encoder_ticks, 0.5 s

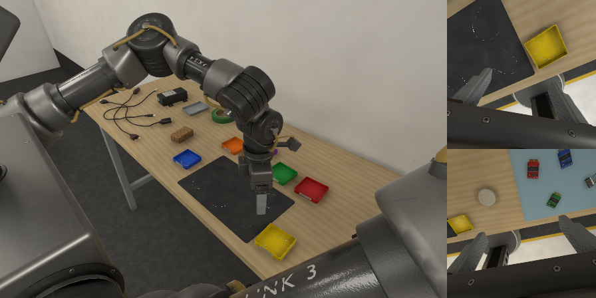R joints 141 34 -144 84 -76 42 125, 542 -419 283, 0 0 -100, 0 -100 0, 110. L joints 113 -11 -108 83 -70 25 146, 487 -69 132, 1 0 -100, -63 -78 0, 88. Torso joints 648. Camera 123 -395 633, 51 63 -59, 75 -66 -6
3651,2435,414,2998,1180,2525,3469,110,3336,1919,819,2990,1250,2331,3707,88,648

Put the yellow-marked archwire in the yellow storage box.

3652,2434,414,2998,1179,2525,3468,110,3351,1932,826,3004,1245,2344,3709,88,647
